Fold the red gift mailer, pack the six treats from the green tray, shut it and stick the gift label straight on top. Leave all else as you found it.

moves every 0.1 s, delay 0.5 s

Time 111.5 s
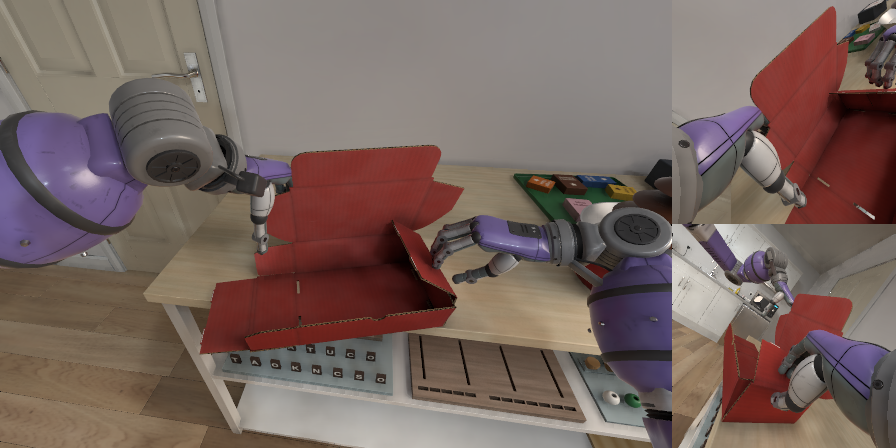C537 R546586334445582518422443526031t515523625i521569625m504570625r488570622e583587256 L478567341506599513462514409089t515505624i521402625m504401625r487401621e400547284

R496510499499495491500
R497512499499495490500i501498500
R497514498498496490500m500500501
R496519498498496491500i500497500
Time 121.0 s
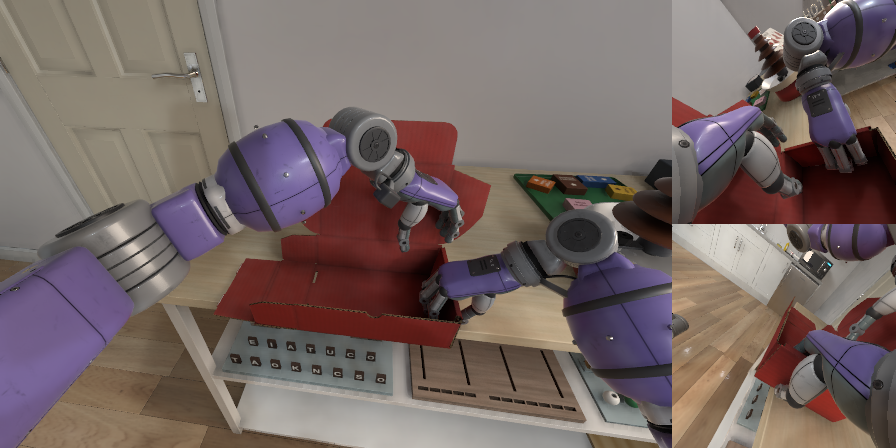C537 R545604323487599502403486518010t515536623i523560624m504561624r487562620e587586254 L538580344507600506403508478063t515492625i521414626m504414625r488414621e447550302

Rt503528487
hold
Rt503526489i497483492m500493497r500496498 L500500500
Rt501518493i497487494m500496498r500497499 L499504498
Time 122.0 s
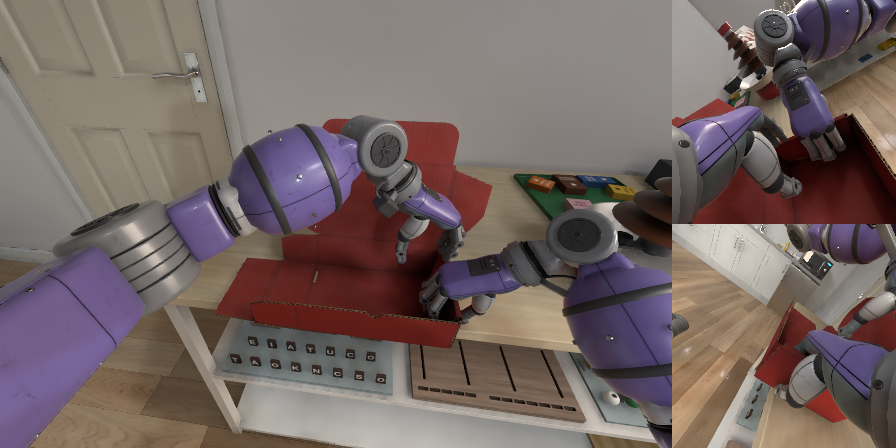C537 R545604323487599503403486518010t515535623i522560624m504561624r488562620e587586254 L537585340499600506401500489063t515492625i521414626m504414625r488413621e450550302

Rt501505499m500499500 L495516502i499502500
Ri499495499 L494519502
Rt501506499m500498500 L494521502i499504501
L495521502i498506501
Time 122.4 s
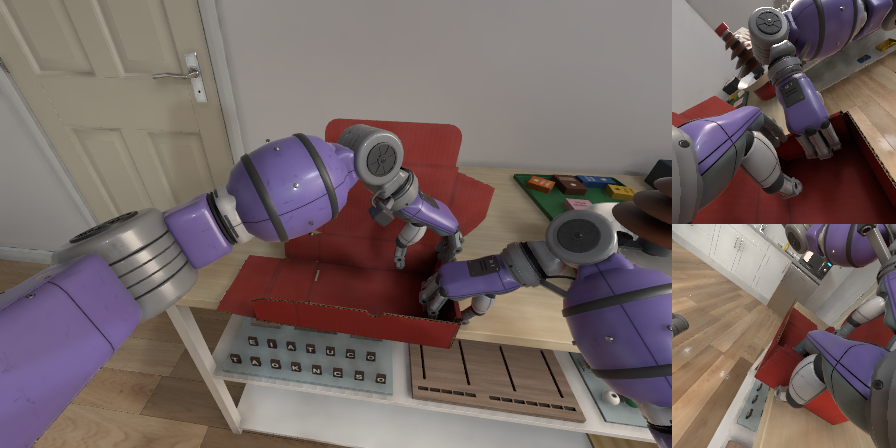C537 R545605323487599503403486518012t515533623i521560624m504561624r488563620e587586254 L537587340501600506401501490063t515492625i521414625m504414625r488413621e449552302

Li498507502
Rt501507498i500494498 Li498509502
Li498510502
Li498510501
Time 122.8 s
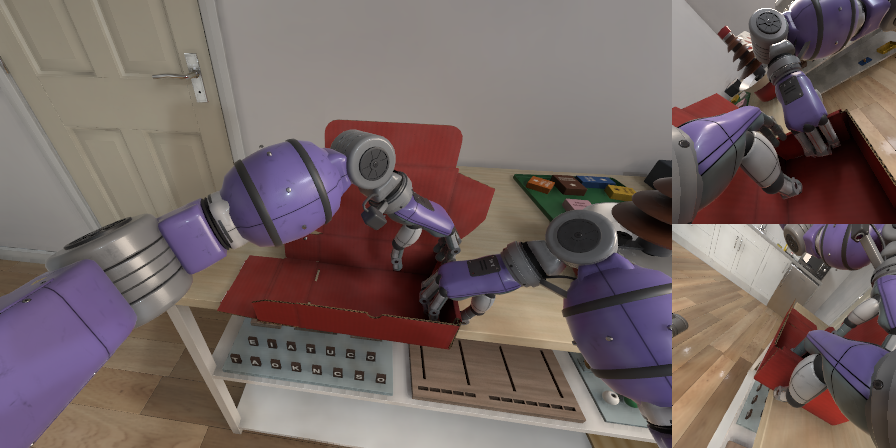C537 R545604323487599503403486518012t515533624i521560625m504561625r488564621e587586254 L536588340504600506401504490065t515492625i522411624m504414625r488413621e447554302

Li498511501
L496521503
L495523503i498512501
L494526503i498513500
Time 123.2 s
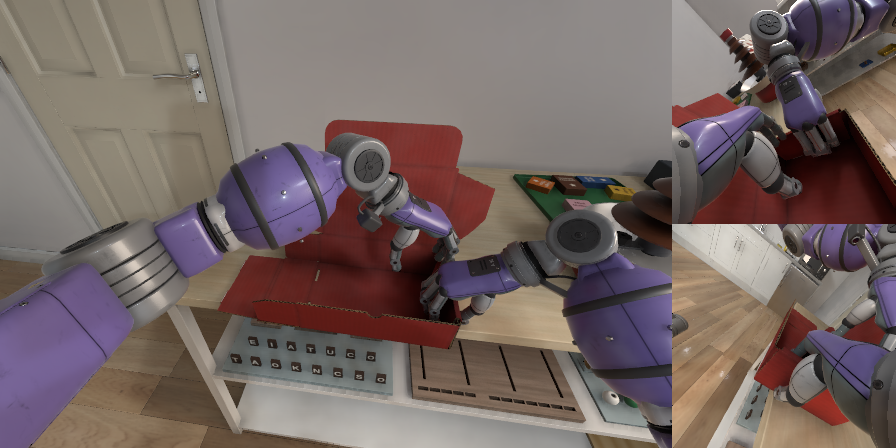C536 R545604323487599503403486518012t514533624i520559625m504560625r488564621e587586254 L536588340506600506401506490065t515492625i522410625m504414625r488413621e446555302

L493526503499499508500
Li498514500
Li498516500
Li498517500
Li498518500
Li498519501
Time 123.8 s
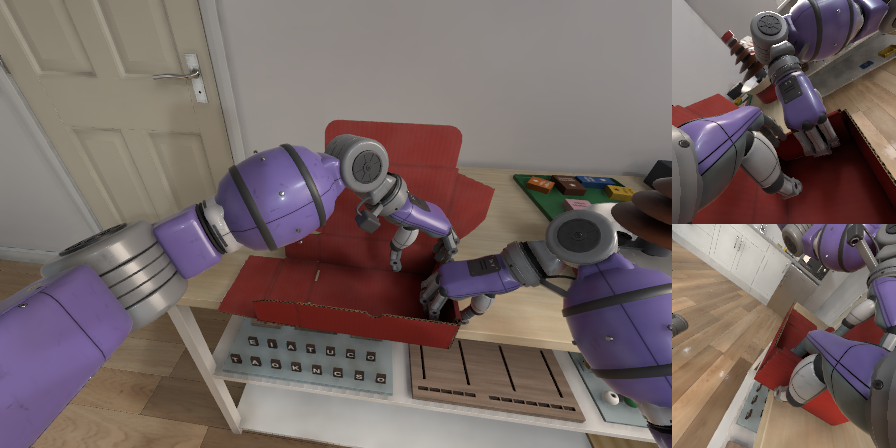C536 R545604323487599503403486518012t514533624i520559625m504560625r488564621e587586255 L535588340507600506401508491065t515492625i521410625m504414625r488413621e446555301

Rt502510497i500492497m500497499 Li498520500
Rt504523492i500485494m501493497r500498500 L494522503
Rt506535483i499478490m501489495r500496499 L494520503i498521500
Rt506538480i499476488m501488494r500495499 Li498522500
Ri497475488r500496499 Li499523500
Rt505537481 Li499523499
Rr500496499
Li500497500
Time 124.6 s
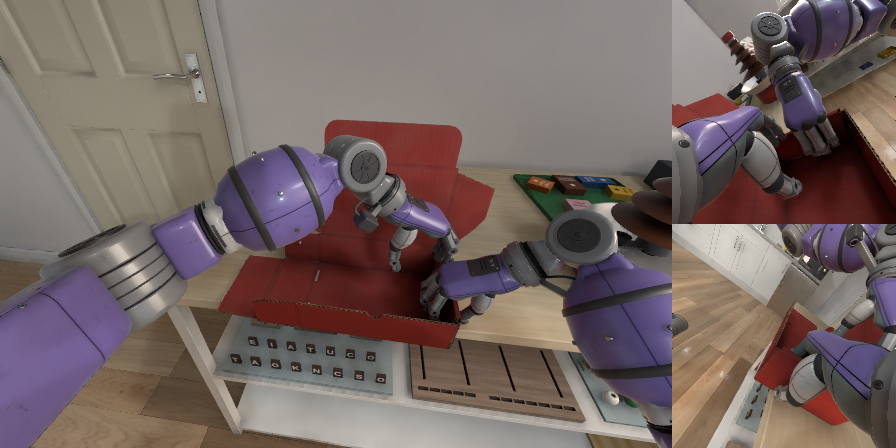C536 R545604323487599503403486518011t514534624i521559625m504560625r488564621e587586254 L535588340507600505401508491065t515492625i521410625m504414625r488413621e446556301

Li501484501
L501498499i501484501
R501501500 Li501491500
L500499500
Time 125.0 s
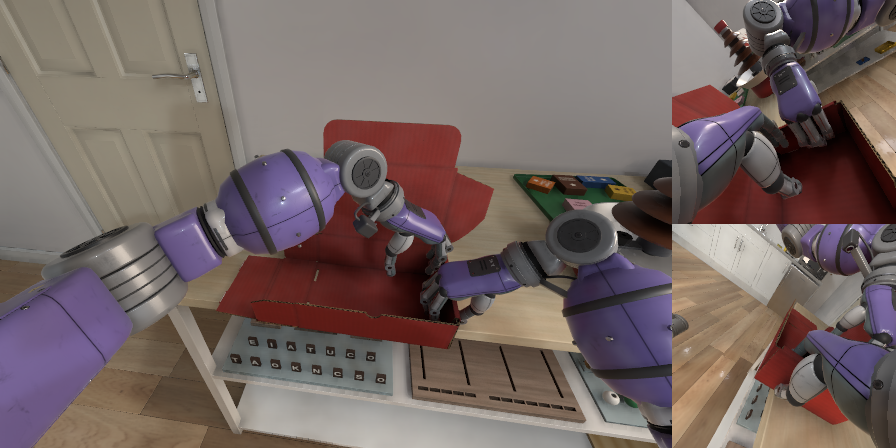C537 R545604323486599503403486518008t514536624i520559625m504560625r488561621e587586254 L533591340503600505401504490057t515492625i520426626m504414625r488414621e446556301

hold
Li500499500
L500500500
Rt505530486i499480491m500492497 L500501500
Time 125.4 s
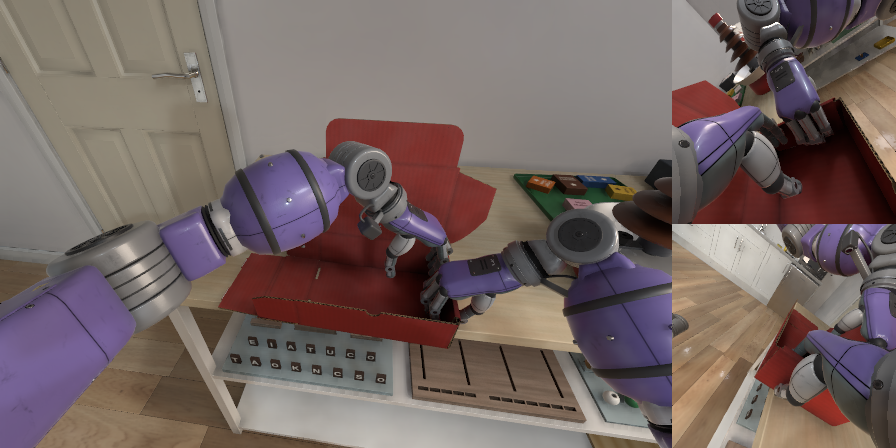C537 R545604323487599503403486518008t515536624i520558625m504559624r487560620e587586254 L534593340500600505401500490061t515492625i521417626m504414625r488414621e447555301

Rt504522491i500484494m500494498r501499500 L500502500
Rt504517494i502487496m500496499 L500503500
Rt504513496i503489497m500497499r500500501 L500503500
Rt502511497i500490497
Rt501509497i499491497m500497499
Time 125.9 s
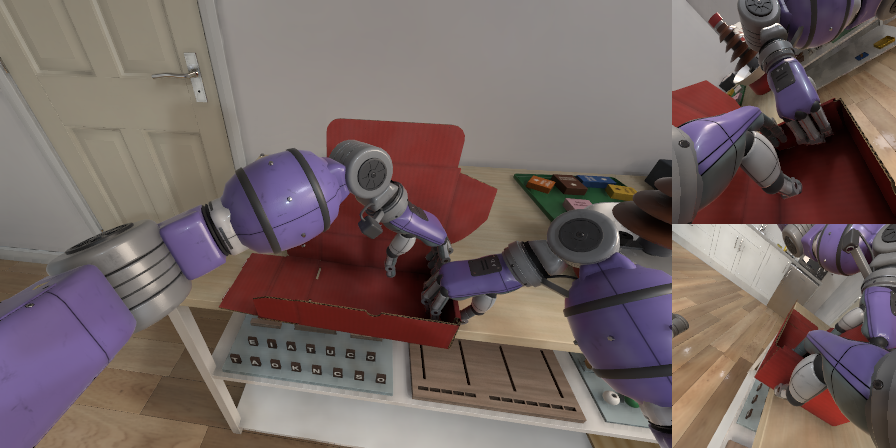C537 R545604323487599503403486518008t515536624i520558625m504559624r487560620e587586254 L533593340499600505401500490062t515492625i521415626m504414625r488414621e447555301

Rt500508498i500492497m500498499r500499500 L500501500
R500501500t500507498i500493497
Rm500499499 L500501500
Rt500507498i499494498m500499500
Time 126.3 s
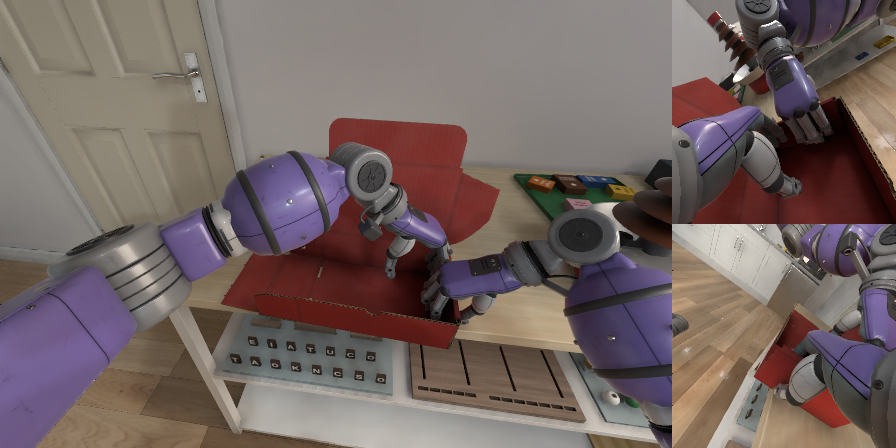C537 R545604323486599503403486518009t516535624i521559626m504560625r488560621e587586254 L533593340499600505401500490063t515492625i521415626m504414625r488414621e447555301

Rr500499500
Rt500506498
Ri500493498
L500501501
L500502501
L500501500
hold
L500500500
L500499500
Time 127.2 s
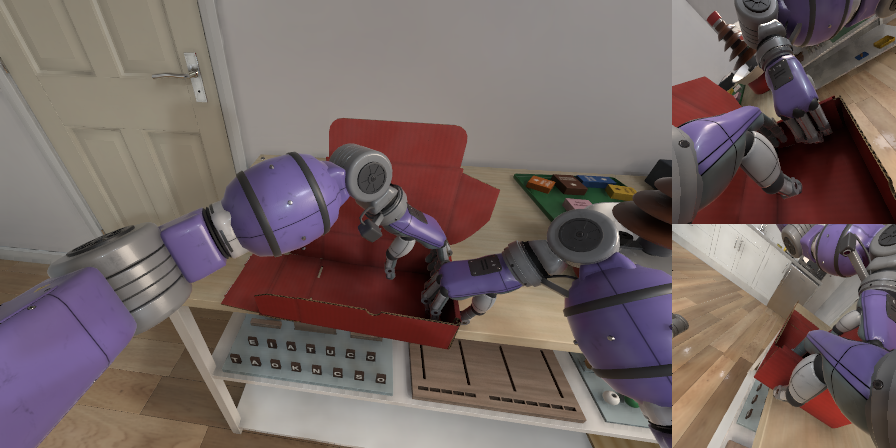C537 R545604323487599503403486518011t515533624i521559625m503560625r488559622e587586254 L533594340499600505401500490063t515492625i521415626m504414625r488414621e447556301

L500490500e498492502
L500481499
L500477499
L501479499500501500500
L512487499500504500500
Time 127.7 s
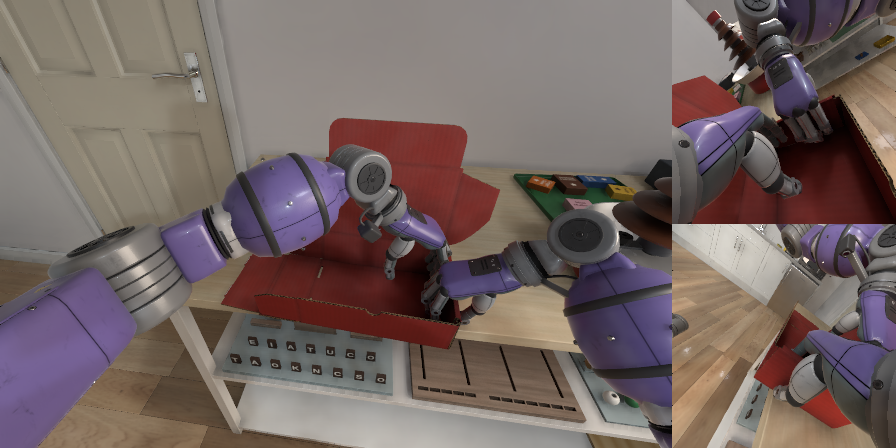C537 R545604323486599503403486518011t515533624i521559625m503559625r488559622e587586254 L533594340499600505401500490063t515492625i521415626m504414625r488414621e447556301

L521496499500506500500
L516504499500505500500
L505507500
L499508501
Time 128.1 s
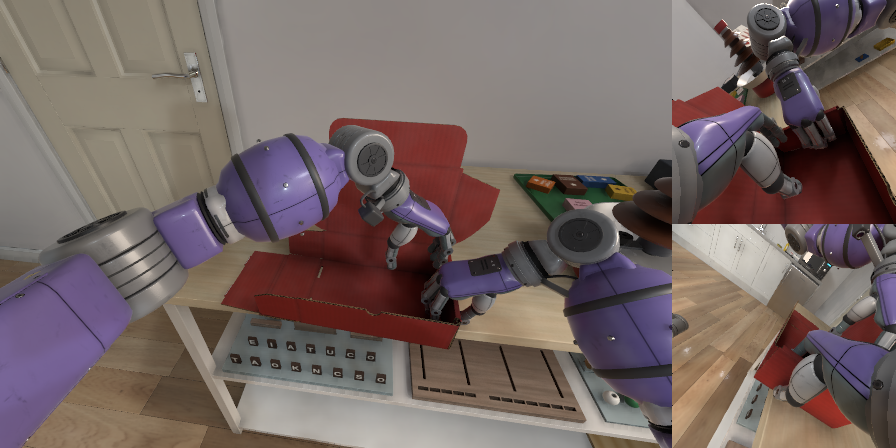C537 R545604323486599503403486518011t515533624i521559625m503560625r488559622e587586254 L533588340499600505401500490063t515492625i521414626m504414625r488414621e447552302

L498507501
L497507501
L497509501
L496511501
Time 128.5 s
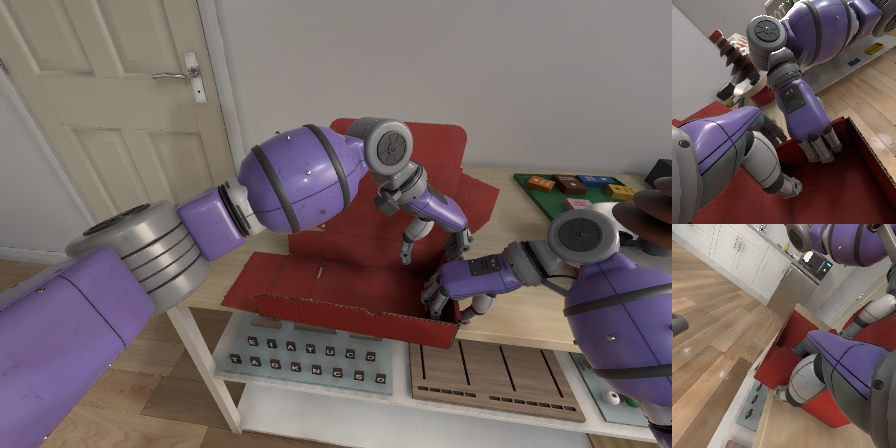C537 R545604323486599503403486518011t515533624i521558625m503559625r488559622e587586254 L539585340500600505400500497063t515492625i521414626m504414625r488414621e453550302

L495514501i499502500
L495516501
L495518501i499505500
hold
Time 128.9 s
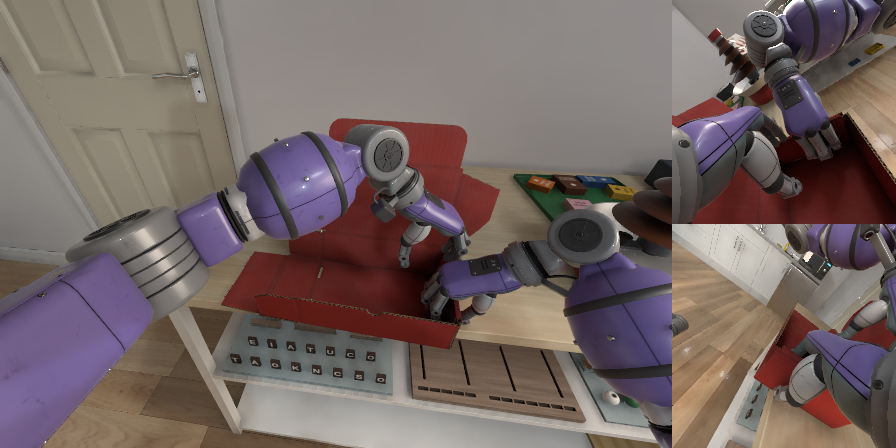C537 R545604323487599503403486518011t515533624i521558625m503559625r488559622e587586254 L539587340501600505400501497063t515492625i521414626m504414625r488414621e452552302

L496517502i500507501
Li500508502
Li500509502
Li499510502
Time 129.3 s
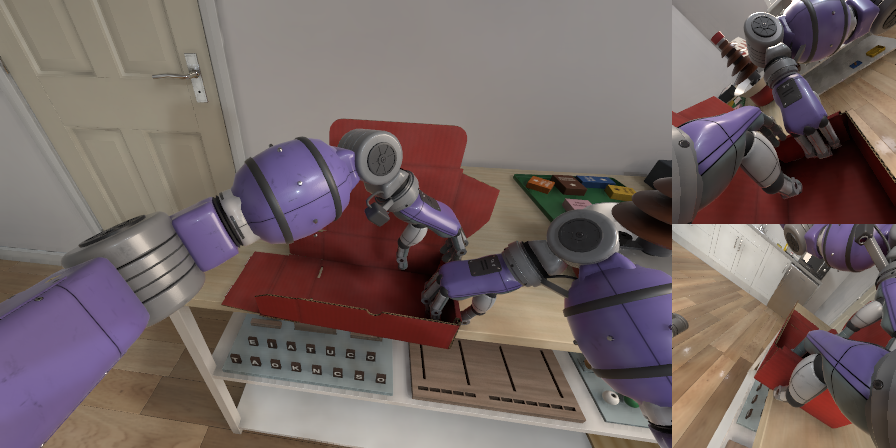C537 R545604323487599503403486518011t515533624i521558625m503559625r488559622e587586254 L538588340504600506400504497065t515492625i521410625m504414625r488414621e451553302

Li499511501
Rt500510498i499493498r500499499 Li499512501
Rt501519494i499488495m501496498r500497499
Rt503529488i499482492m501493497r500496499 Li499513500
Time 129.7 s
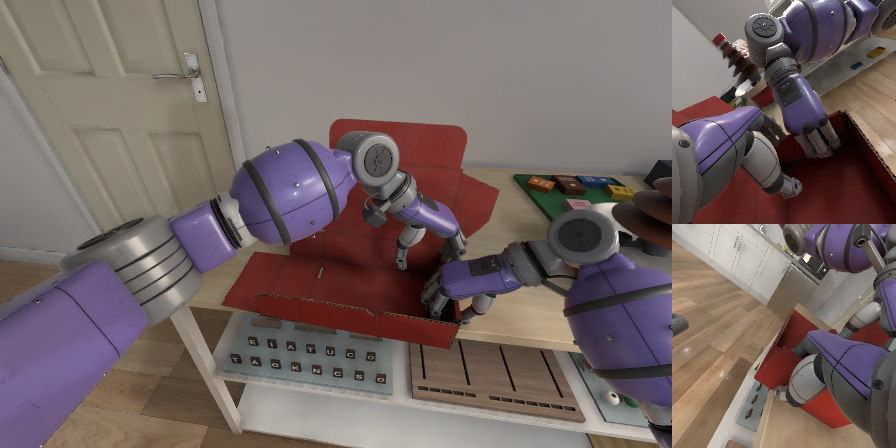C537 R545604323487599503403486518011t515533624i521558625m503559625r488559622e587586254 L538588340505600506400505497065t515492625i521410624m504414625r488414621e450554302

Rt503529487i499481492 Li499513500
Rt503530487i499481492m500493497 Li499514500
Rr501496498
Li499514500
hold
Li500515500
R500501503
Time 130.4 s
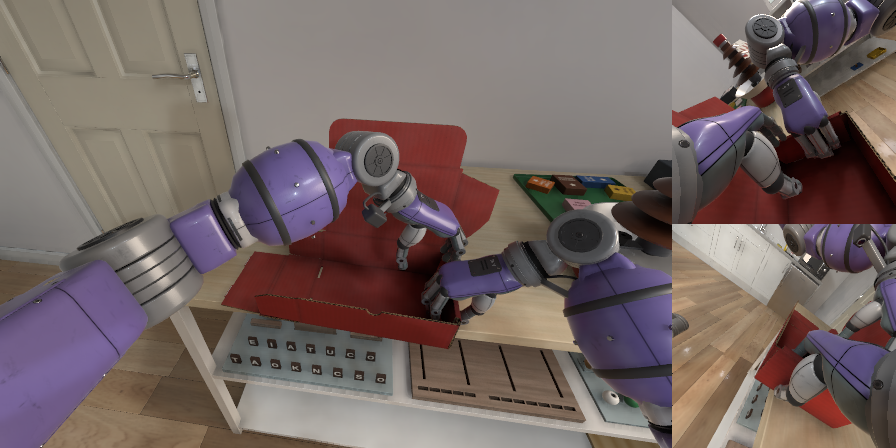C537 R545604323487599503403486518008t514535624i519558625m504558625r487558622e587586254 L538588340506600505400506497064t515492625i521412625m504414625r488414621e450554302

R499501504 Li500516500
hold
Li500516500
Li500516500
hold
Rt503524491i502484494m501495498r500498499 L496518501i500516500
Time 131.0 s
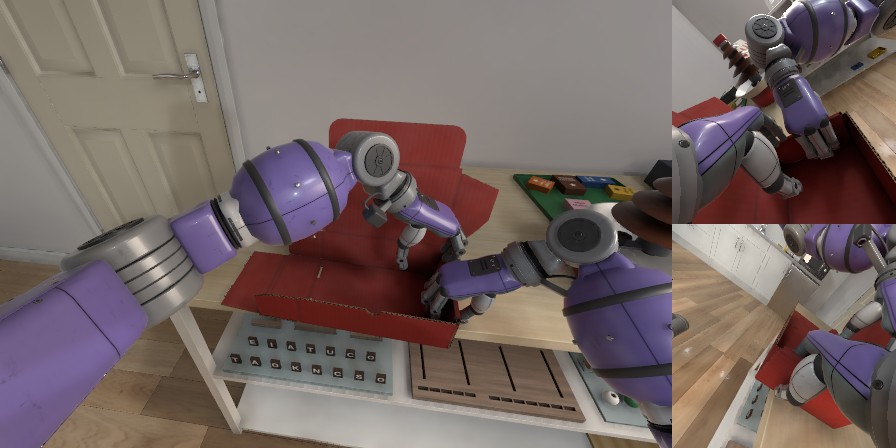C537 R545604323487599503403486517008t514535624i518558625m503558625r488558621e587586254 L538588341505600506400506497064t515492625i521412625m504414625r488414621e450554302

Rt502518494i502487495m501497499r500499500 L496521501
Rt502514496i502489496m501498499 L496524501i500516500
Rt501511497i500491497r500499500 L495526500
Rt500509497i500492497m500499499 L495528500
Rt500508498i499493498m500499500 Lm500497500
Ri499494498 Li501515500
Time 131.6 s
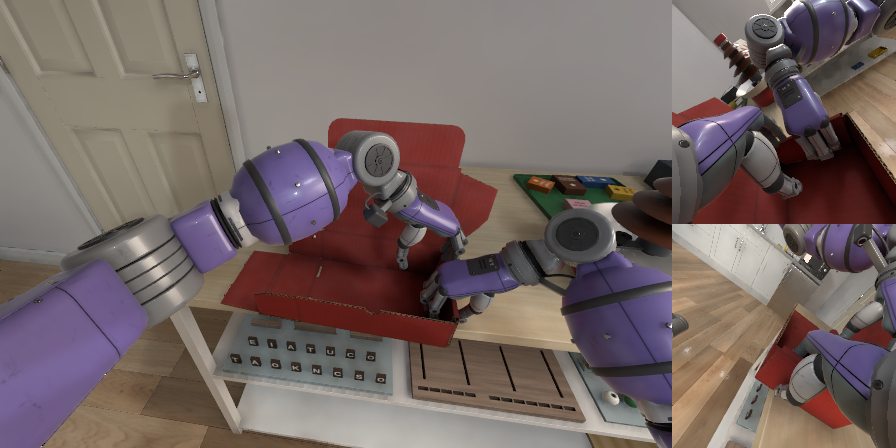C537 R545604323487599503403486518008t514535624i520558625m504559625r488559621e586586255 L539588341506600506400506497062t515492625i521414625m504415625r488414621e450554302

Rt501507498
Ri500494498 Lm500496501
Rt501506498 Li501514500
Ri500495498 Lm500495501
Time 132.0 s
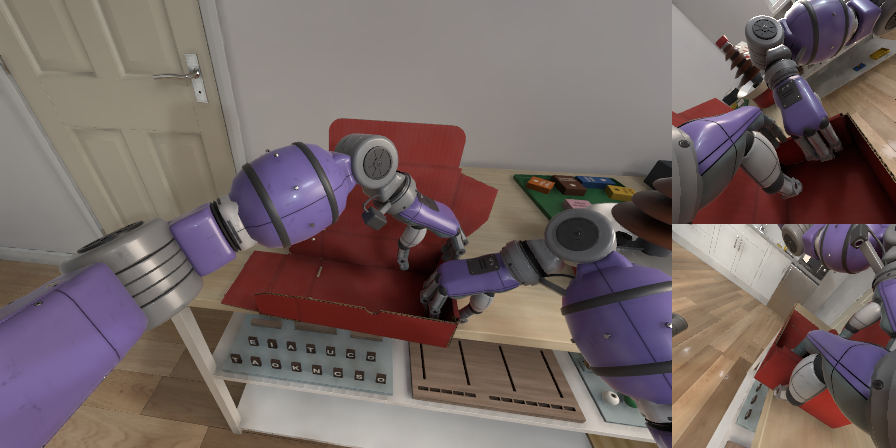C536 R545604324487599503403486518010t515534625i521558626m504559625r488559622e587586255 L539588341508600506400508497061t515492625i520415625m504416625r488414621e450555302

Rt500504499i500497499m500499500r500499500 L496521500499500508500
R500502502t500501500i500499500m499500500r500499500 L498507499500500504500e499497501
Rt500499500i500501500m500501500r500501500 L500495499500500502500m500495501e499493502
R499501501t500498500i500501500m500502500r500502500 L501488500499500507500i501513500m500495501e509484504
R498500500t500498500i500502500m501503500r500503500 L502487501499500510500i501505500m500499500
R498500500t500498500i500503500m500503500r500503500 L502492500i500490500m500502499
R498500501t500496500i500505500m500504500r500504500 Li499488500m500503499
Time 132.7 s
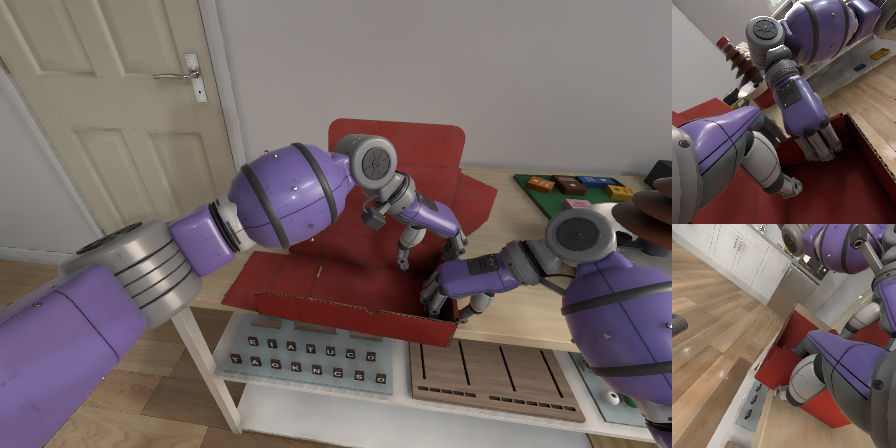C537 R545604323486599503403486518011t515533624i521559626m504560626r487559622e587586255 L539588341508599506400508497061t515492625i520415625m504416625r488414621e450555301

Rt500498500m500502500 Li499489500
Ri500502500
hold
hold
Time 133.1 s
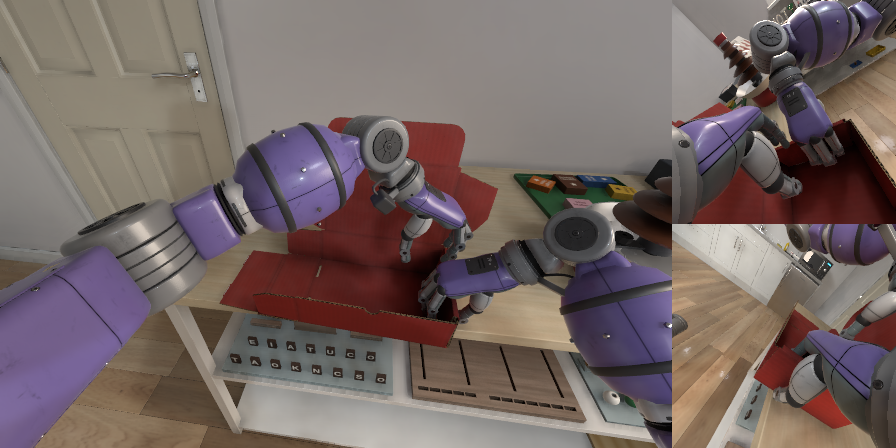C537 R544604323487599503403486518015t515531625i521560626m504561626r487561622e586586254 L539584340502600505400502496057t515492625i522428626m504411626r488414621e452550302

R500501500t501501499i500499499
Rm499500499
R500501498t501502499
Ri500499500
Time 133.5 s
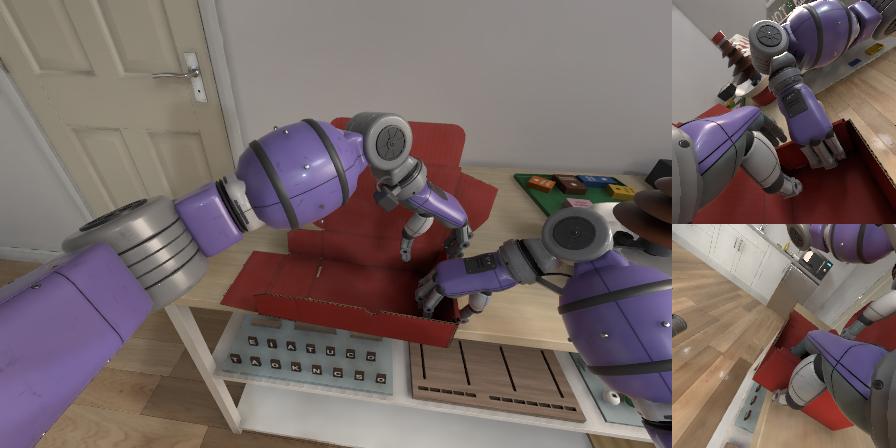C537 R544604324487599503403486518023t515528625i521566626m504565626r487565622e586586255 L539583340500600505400500496062t515492625i521415626m504414625r488414621e453549302

Rm500499500r500497500
Rt500505499i500497499m501498499r500495500
Rm501498500
Rt500505499r500498499
Rr500498499
hold
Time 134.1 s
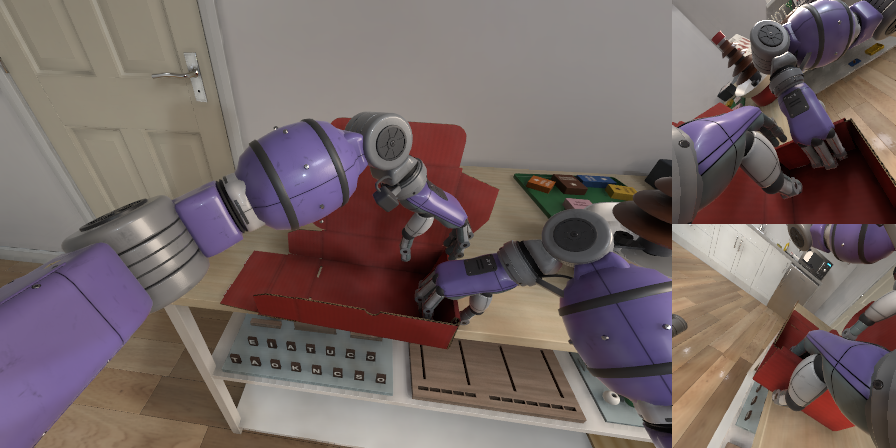C537 R543604323486599503403486518022t515528624i521565625m503565625r487565622e586586254 L539583340500600505400500496063t515492625i521415626m504414625r488414621e453549302

Rt501506499i500498500m500499500
R501500500500501500500t502517495i499492498m500496498r501497499 L500502500
Rt503530488i499484495m500492497r501495498 L500504499
R501499500500502500500t504533483i499480492m500490496r501493498 L500504499
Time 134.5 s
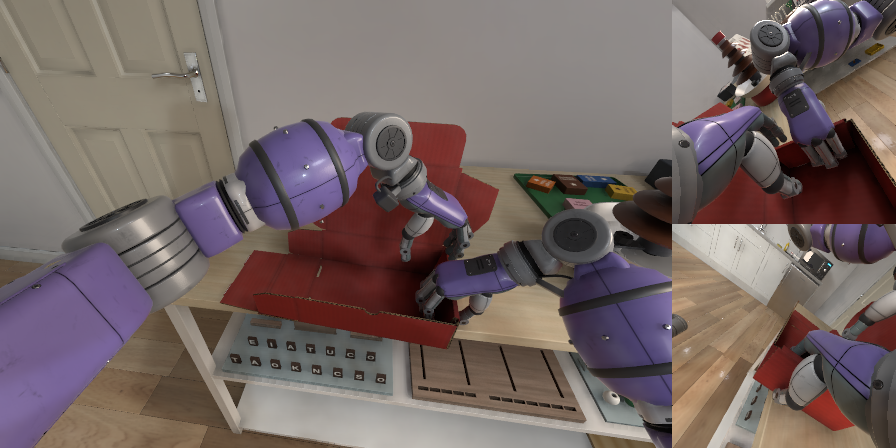C537 R543604323486599503403486518019t515530624i521563624m504564625r487562622e586586254 L539583340500600505400500496063t515492625i521415626m504414625r488414621e453549302

R501499499t503526487i499481492
R502499499500501500500t504527486i499479491m500490496
R502499500500502500500r500495498
R501499500t504529485i501478490m501490496
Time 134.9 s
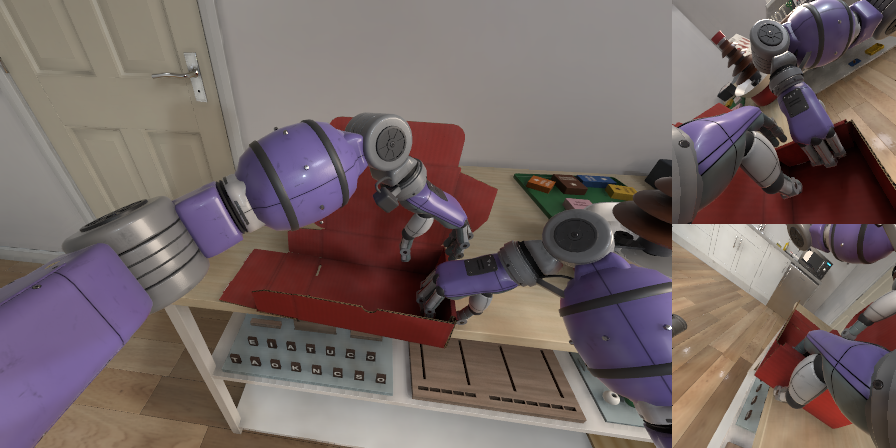C537 R544604323487599503403486518009t516537622i521560624m504561624r488560621e586586254 L539584340500600505400500496063t515492625i521415626m504414625r488414621e453549302

R501499499500502500500i503477490
hold
hold
hold
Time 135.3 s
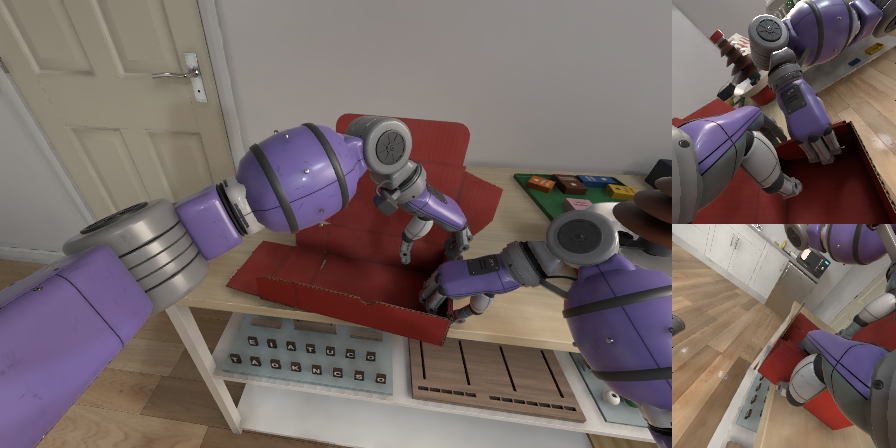C537 R544604323487599503403486520003t515540621i518559624m504558623r488557621e587586253 L539585340500600505400500496063t515492625i521415626m504414625r488414621e452550302

hold
Rt502530484m500490495r500498500
R500499500
hold
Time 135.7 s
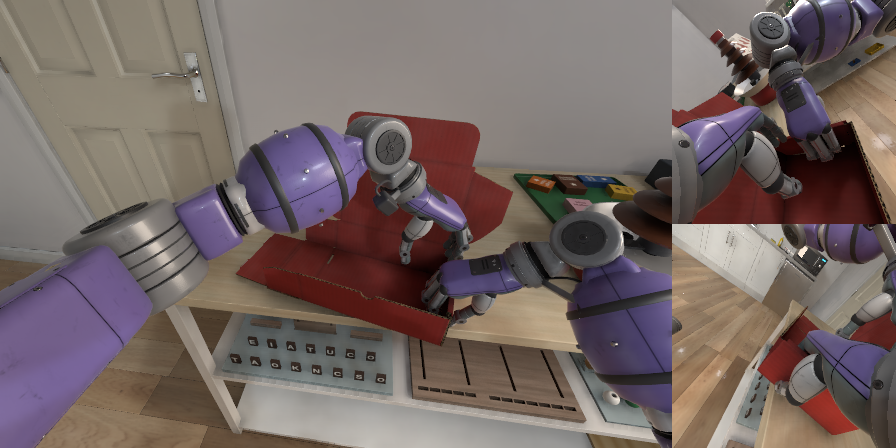C537 R545604323487599503404486523003t517540622i519559624m505557624r488556620e587587253 L539585340500600505400500496063t515492625i521415626m504414625r488414621e452550302

hold
Rt501529484r501497499
hold
L500500500500501500500
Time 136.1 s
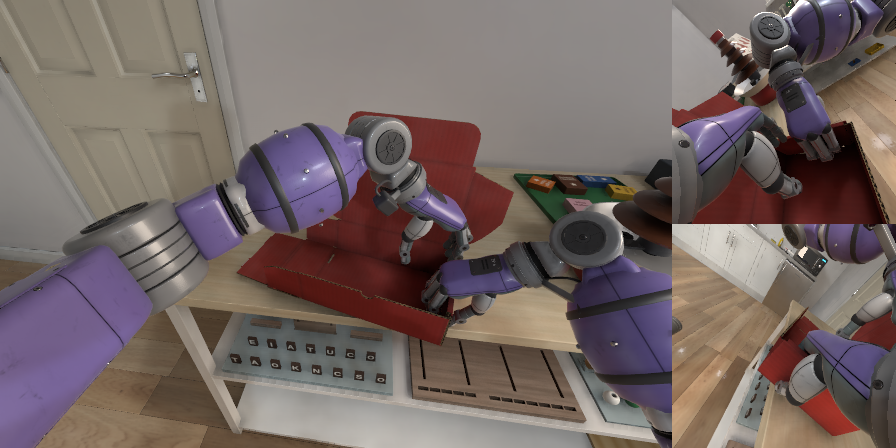C537 R545604323487599503404486523003t516540622i519559624m505557624r488556620e587587253 L539585340500600505400500496063t515492625i521415626m504414625r488414621e452550302

L502501501500505500500
L504503502500509500500
R500501501499500499500 L506504502500512500500
R499502501499500498500t501529485m500489495 L506504502500512500500
R499502500499500497500 L503504502500508500500
R499501500499500496500 L499506502
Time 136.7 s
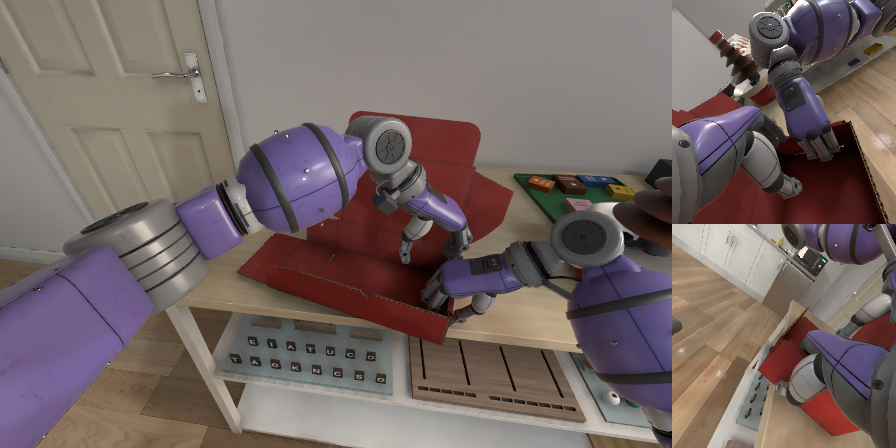C537 R545603323487599503404486523003t516540622i519559624m504557624r488556621e587587253 L539585340500600505400500498063t515492625i521415626m504414625r488414621e453550302

R499501500498500496500 L497508502
R500502501498500496500 L496510502
R500502501498500496500 L495513503
R500502501499500496500 L494515503m499501502
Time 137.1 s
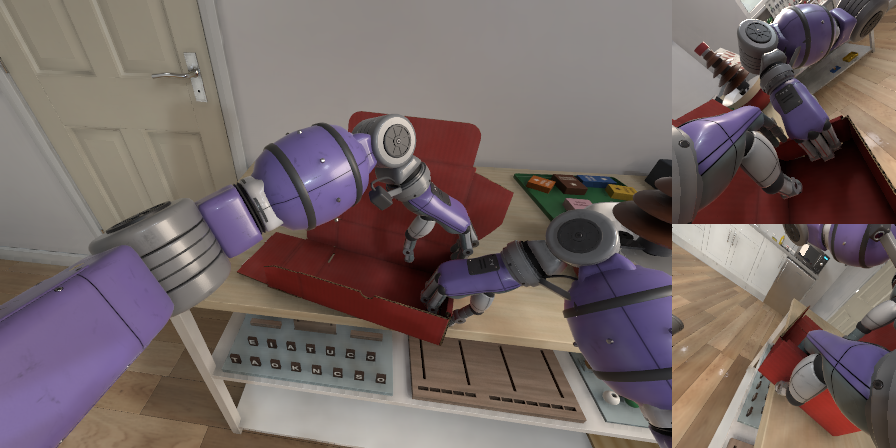C537 R544604323489599502403488523003t516540622i519559624m504557624r488555621e587586253 L541586341501600505401500514062t515492625i521415626m504414625r488414621e458549302

R500502501499500498500 L493517504m499502503
Rt500530485i501477489 L493520504i500502500
L494520504m498504503
hold
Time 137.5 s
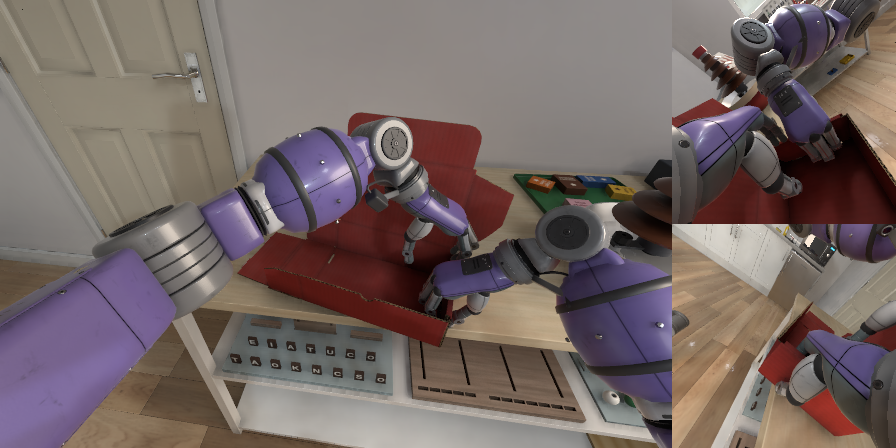C537 R544605323495600500403495523003t515539622i519558624m503556624r488555620e586585255 L541587341503600505401502516063t515492625i521414626m505413624r488414621e459550302

Ri499478490 Li500504500m498506504
hold
Li500504500m498506504
Ri496479490m502490494 Li500504500m497507504
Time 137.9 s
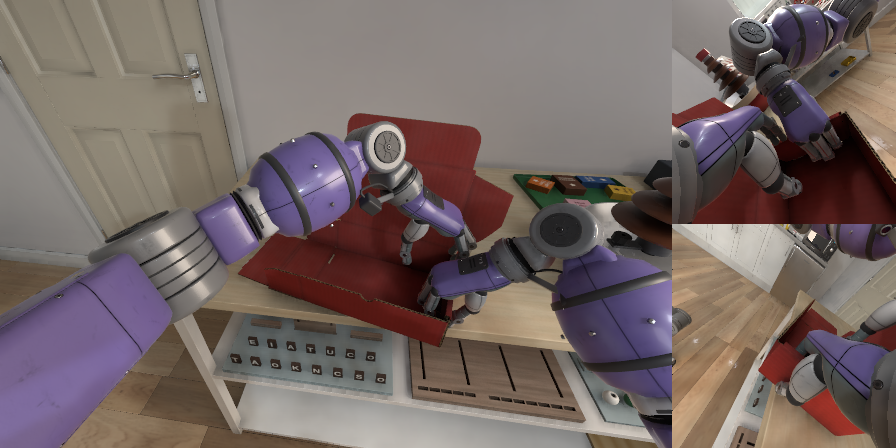C536 R545605323497600499403498523003t515539622i520558624m503556624r488555620e586585257 L541588342506600505402505517065t515492625i521412625m505411624r488414621e458552302

Rt499529485i496482492 L494520504
Rt497522490i495488495m501493496r499500500 L494522504
Rt496516494i493492497m500495498r499501501 L495523504m497507503
Rt497510496m500495498 L495525505i500503500m498507503
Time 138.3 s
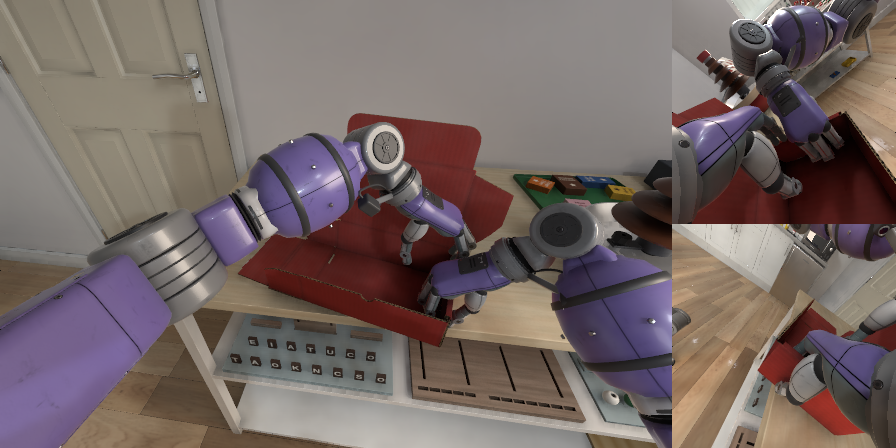C537 R545605324497600499403498523003t516539623i524558625m503556624r488555620e586585257 L541588341507600505402506517064t515492625i521413625m505412624r488414621e457552302

Rt499508497i499493497m500496498 L495527505m498507503
Rt500506498i500492497r501499500
Rt500505498m500497498
Rt500505499i499493498
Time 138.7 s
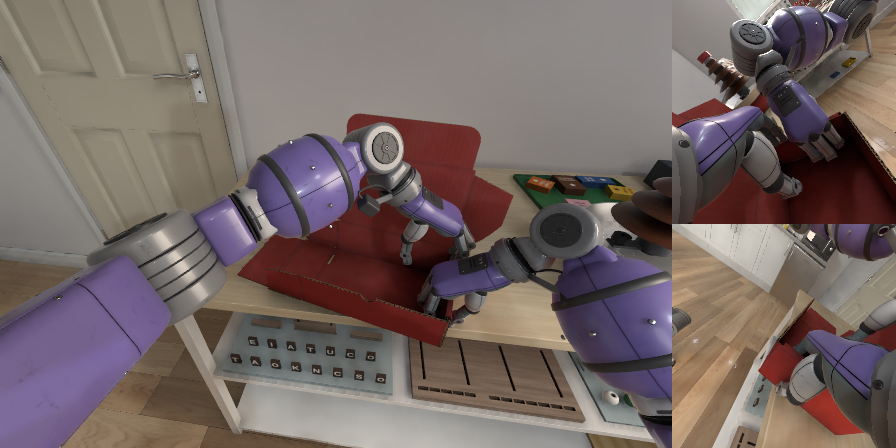C536 R545605323497600499403498523004t514539623i523559625m505557623r488555620e586585257 L541588341507600506402506517063t515492625i521414625m504413625r488414621e457553302

Rt500504499r500499500
Rt501504499m500498499
hold
Rt501505498 Li500501501
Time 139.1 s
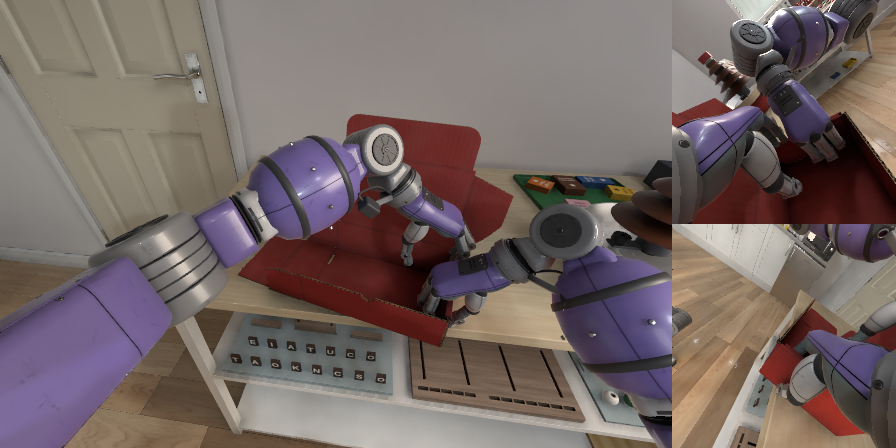C536 R545605323497600499403498523005t513538623i522559625m504557624r488555621e586585257 L541588342508600505402507517062t515492625i521415625m504415625r488414621e457553302

R501501502t502514495i499489496m500495498r500498499 L496514502500499505500m498505503
R501500502t503521492i499485494m500493497r500497499 L499500499500500501500
L501487499500500501500i500501500e498489503
Rt503521492i499484494m500493497r500497499 L500475499i500500499m501500500
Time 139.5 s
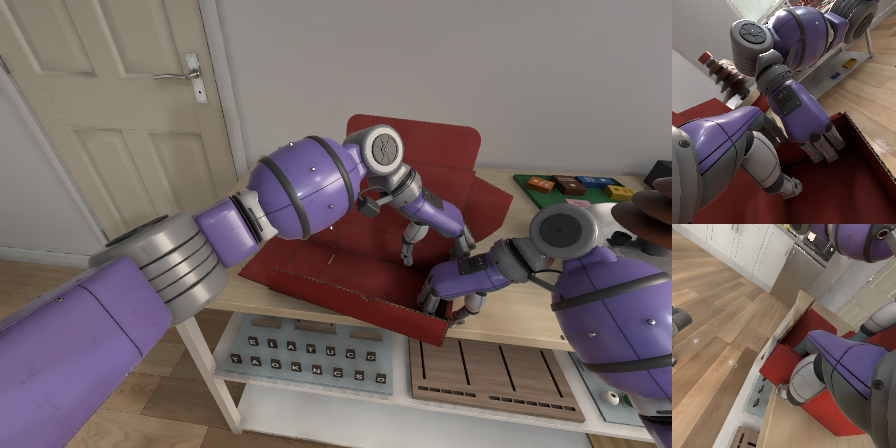C536 R544605323497600499403498523006t513537623i521559625m504557624r488555622e586585257 L541588342508600505402507517062t515492625i521415625m504415625r488414621e457553302

Rt503521491i499484493 L485478499499497502500m501496498
Rm501492496 L467488499498494502500m502496498
R499501500 L456496500497493502500i500499500m501497498
R499501500 L455497500497493501500
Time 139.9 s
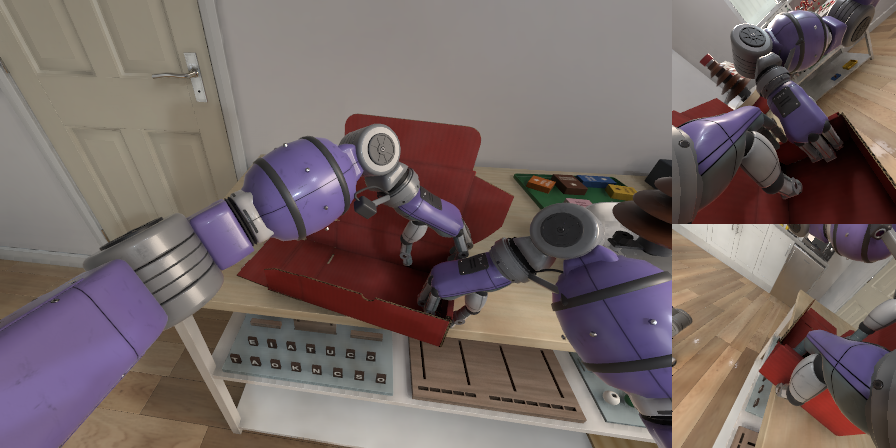C537 R544605323497600498403498523004t514538623i521558625m504556623r488554621e586585256 L541587340510599505402509518060t515492625i521416626m502419628r488414621e456553301

R499501500500498500500 L455498499497493501500
R499501501500495500500 L455498499496493502500
R498501501500493500500 L454499498497491502500e460499489
R497501501500493500500 L454501495499488501500e455498485
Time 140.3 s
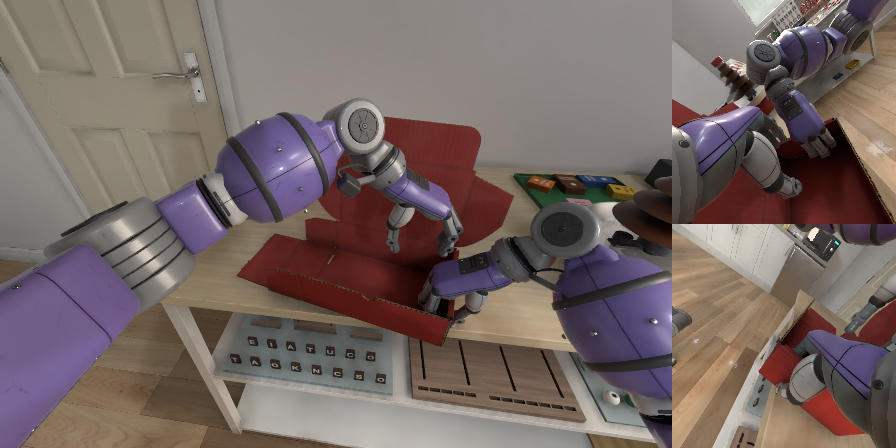C537 R544605323497600499403498523004t514538623i521558625m504556623r487554621e586585256 L534580340508600505401507513061t515492625i521415625m503416626r488414621e449550302

R498501500500493499500 L452502493499486501500
R498501500500492500500 L452501493499485501500
R498501501500492500500t502522491m500494497r500498499 L454501494499486501500
R498501501500493500500 L453501493499486502500
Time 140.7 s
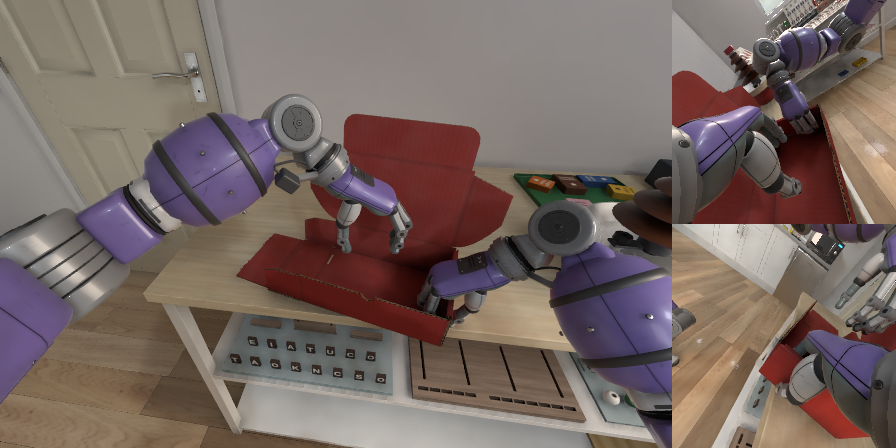C537 R544605323497600499402498518004t515538623i522558625m505556623r488553621e586584257 L512578340505600501400505500062t515492625i521415625m504415625r488414621e431551299

R498501501500493500500 L452501493499486502500
R497501500500493500500 L453501494500486501500
R498501500500495500500 L453502502499488501500
L451503512499491501500
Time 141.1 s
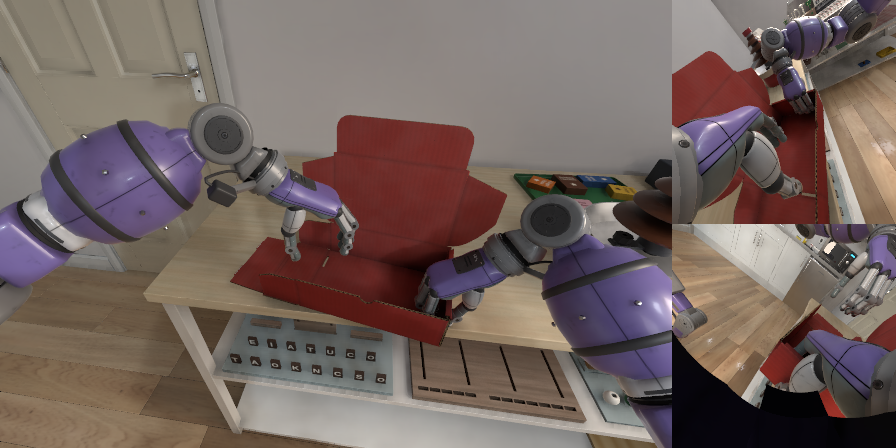C537 R544605323498600498400498509004t515538623i521558625m505555623r488552621e585583259 L493578337504600501402504482062t515492625i521415625m504415625r488414621e412551291

L450503518499493501500e485491484
L452503518499494501500
L468501512500496501500
L487501504500498501500
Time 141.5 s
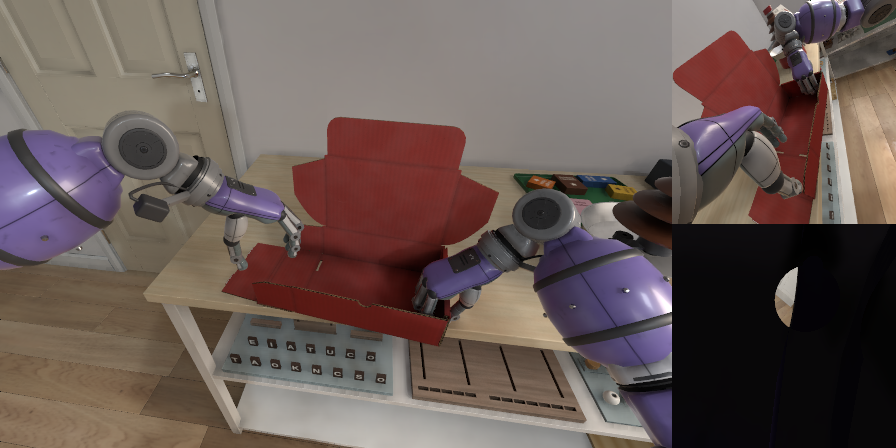C537 R543605324498600498400498498004t516538623i521559625m505555623r488551620e584581262 L473579334502600501408502461062t515492625i521415625m504415625r488414621e396549279

hold
hold
R500500500t501518493i499486494m500495498 Lt500502500i500498500m500498500r500499500
Rt500508497i499494498m500498499 Lt500508500i500492500m500492500r500493500
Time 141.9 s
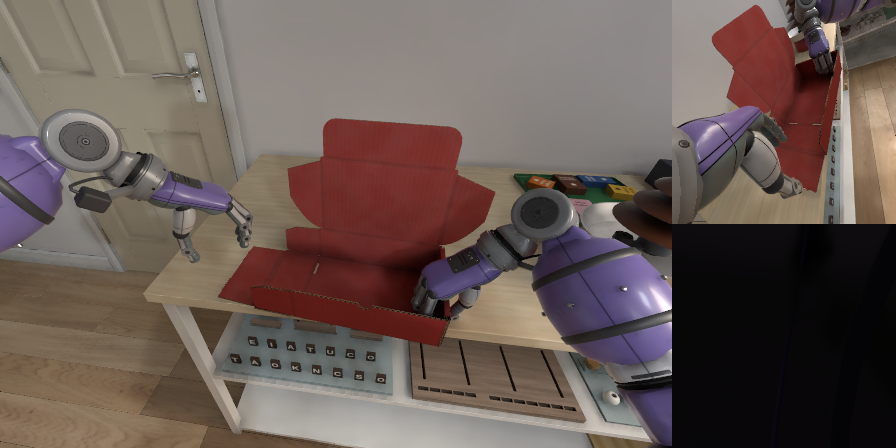C537 R542605324498600498400498497004t516538623i521558625m505555623r488551620e583581262 L449580341501600500414501450062t515492625i521415625m504415625r488414621e388546271

R500499500t500499500i500501500m500501500r500501500 Lt500513500i500487500m500487500r500488500
R500497500t500499500i500501500 Lt500516499i500484500m500484500r500484500
R500490500t500499500i500502500m500502500r500502500e505493503 Lt500513498i500488499m500487500r500490500
R500482500500501500500t500498500i500502500m500502500r500503500e510488504 Li500493499r500493500
R501473500500507502500t500495500i500504500m500505500r500506500e511490500 Lr500496500
